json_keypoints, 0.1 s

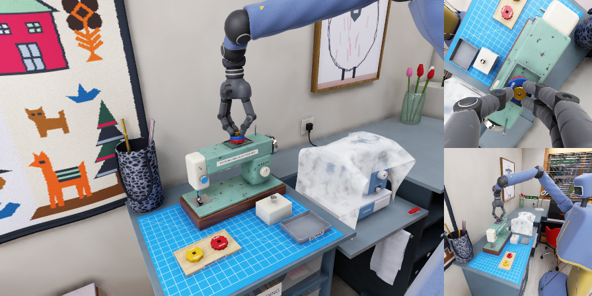R 772 113 1123, -1 0 -100, 85 52 -1, 14, tips 0 -19 176, 15 17 178, -15 17 178. Camera -26 539 1447, 84 -38 -40, -44 -90 -7
{"arm": {"points": [773.3, 112.9, 1242.5, 758.0, 104.3, 1122.6, 786.7, 121.9, 1122.4], "thumb": [0.0, -19.1, 176.5], "index": [15.2, 17.1, 178.1], "middle": [-15.2, 17.0, 177.5]}}

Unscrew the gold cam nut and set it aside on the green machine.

{"arm": {"points": [773.5, 112.6, 1242.3, 767.9, 104.4, 1122.3, 778.7, 121.4, 1122.3], "thumb": [0.0, -1.1, 169.5], "index": [15.2, 4.1, 173.1], "middle": [-15.2, 6.6, 174.3]}}
